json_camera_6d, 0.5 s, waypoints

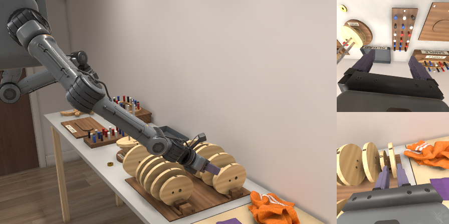R 167 212 1587, 74 39 55, 49 25 -83, 24. L -358 -82 2151, 36 85 39, -33 -27 90, 94. Base. Camera 818, -4 -95 -30
{"right": {"position": [0.167, 0.212, 1.587], "rotation": [0.466, -0.885, 0.011, 0.493, 0.249, -0.834], "gripper": 0.024}, "left": {"position": [-0.358, -0.082, 2.151], "rotation": [-0.870, 0.457, -0.185, -0.334, -0.271, 0.903], "gripper": 0.094}, "base": [0.000, 0.000, 0.000]}

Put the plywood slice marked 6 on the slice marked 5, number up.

{"right": {"position": [0.191, 0.239, 1.609], "rotation": [0.469, -0.883, 0.013, 0.486, 0.246, -0.839], "gripper": 0.024}, "left": {"position": [-0.358, -0.082, 2.151], "rotation": [-0.870, 0.457, -0.185, -0.334, -0.271, 0.903], "gripper": 0.094}, "base": [0.000, 0.000, 0.000]}
